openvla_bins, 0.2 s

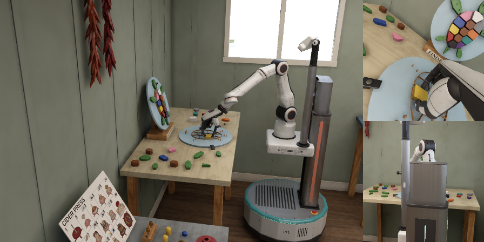R 190 92 2600, 0 94 35, -98 -7 19, 23, tips 21 37 176, 22 98 177, 9 64 89, -14 61 80, -31 59 72. Base. Camera 1032, 1 -94 -35

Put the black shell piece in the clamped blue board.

128 123 126 128 128 128 74 128 121 128 128 134 128 128 126 135 128 126 133 128 126 132 128 128 128
